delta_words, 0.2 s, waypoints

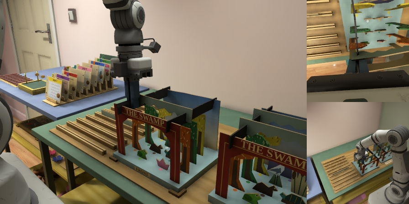R -58 243 659, 3 99 -12, 73 -10 -67, 5. Base. Camera 411, 0 34 94, 100 1 0

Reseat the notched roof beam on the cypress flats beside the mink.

R right 1 away 1 tipaway 0 open 1
